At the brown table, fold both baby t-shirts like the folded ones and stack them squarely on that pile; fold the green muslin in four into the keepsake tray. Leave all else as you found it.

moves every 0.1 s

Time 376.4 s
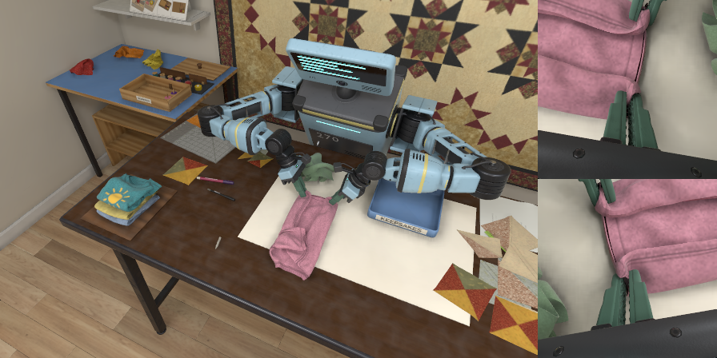C542 R532724471543585471459489409006e446684531 L554724461450586512536508593005e656672435

hold
hold
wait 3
R499498499500500501500e500494499 L499498499499500500500
R498493499499501501500 L499493499498499500500e498491501
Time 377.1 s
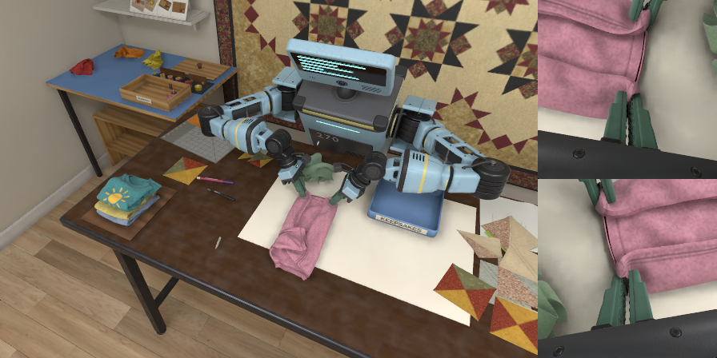C542 R532723470543585471460489409006e446684531 L554723461450586512536508593004e656672435

R499488499498501501490 L499488500498499501495
R499484500497501502500 L500484501497499501500
R500482501496501502500 L501483500496499501500
R500481501495501502500 L500481499496499502500
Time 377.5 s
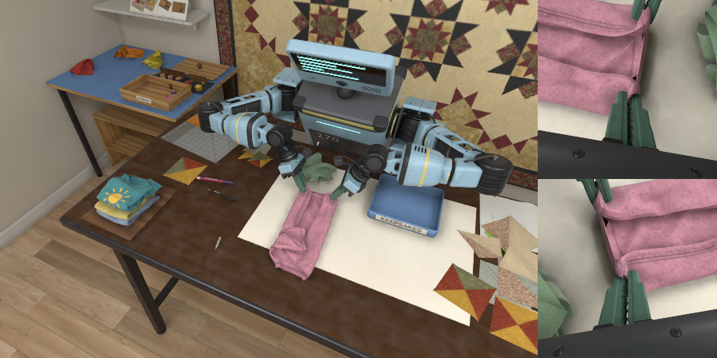C542 R531717470541585466458484410004e445680531 L554717461449586507534513593003e656667436

R500481500495501502500 L499480499496499502500
R500480500496501501500 L499479499496499502500
R499478498 L499479498497499501500
R498478495 L498479495
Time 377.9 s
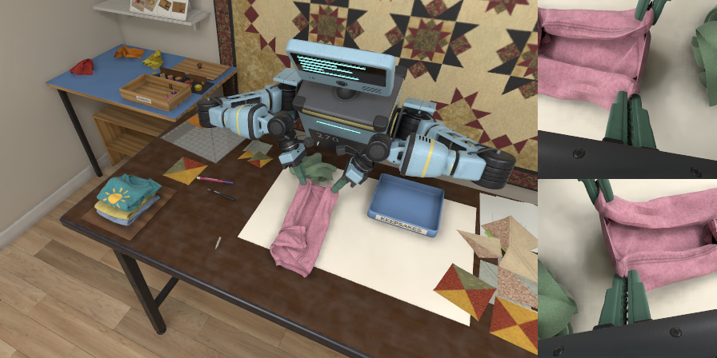C542 R531708470539584461457479412004e445675532 L554708460447585501532519593003e656663437

R496478491 L496478491e499490502
R495479488 L494479488e498489502
R494479486 L493480486
R493481485501500500500 L492482484501500500500
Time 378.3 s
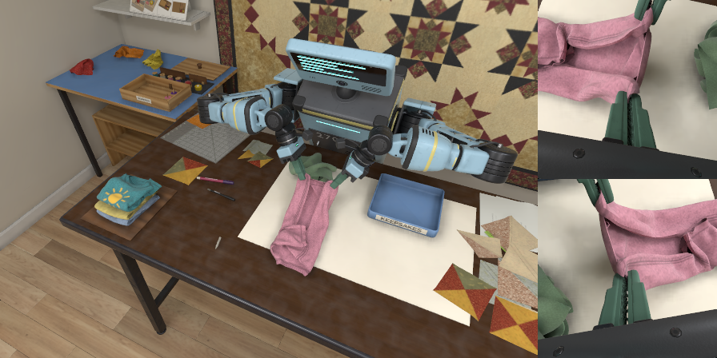C542 R529698465539584461457479412004e447671530 L552698455447585501533519593003e655659438

R492482482502500500500 L492483482502501499500
R491483479502499499500 L491483480503501499500
R491487478503499498500 L489487478503501499500
R490491478504499498500e508495489 L489492476503501499500e493501497
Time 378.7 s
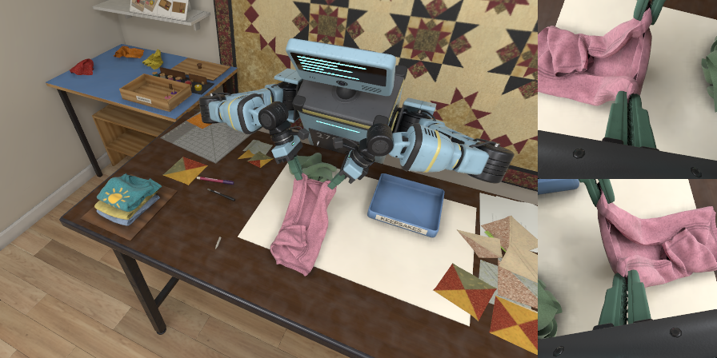C542 R525691456540585465458483411004e450668526 L548691446448585506534514593003e651658437

R490495476504499499500 L488495475503501498500
R490499477503499499500 L489498477503501498500
R494501486 L493501487
hold
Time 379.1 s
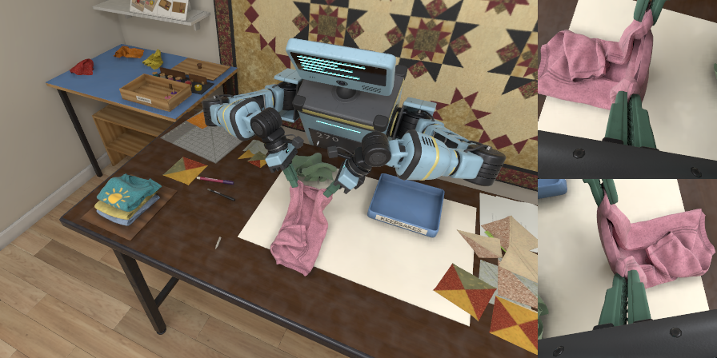C542 R521690447542585470459488410004e453668521 L544690437450586510536509593003e646659435

hold
L501499500
hold
R499500498501500499500 L499500498501500500500
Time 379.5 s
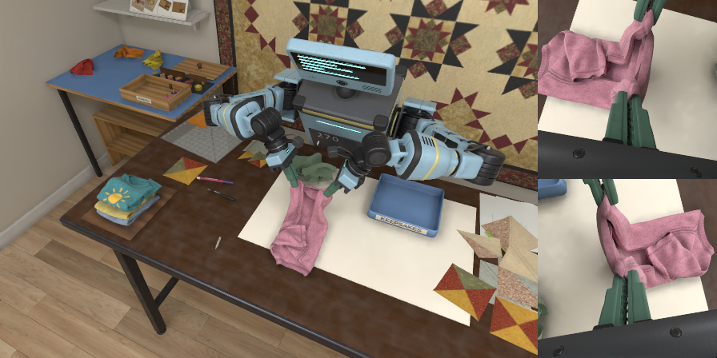C542 R522690447542585469459488410004e453668521 L544690437450586510536510593003e646659436

R497500494505498498500 L497500494505501498500
R495500488508497497500 L494500488509503496500
R493500482510497496500 L492501483510503495500
R491500480510497495500 L491502481510503495500
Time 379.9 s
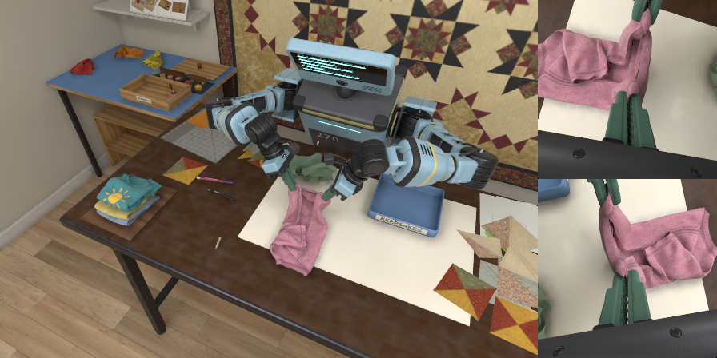C542 R520690442547586480462499408004e458668516 L542690432455587521539498592003e640661434

R491501479507498496500 L490501480508502497500
R491502478504499498500 L489503478505501498500
R490505477 L489506477501500500500
R490510476499500501500 L489511476
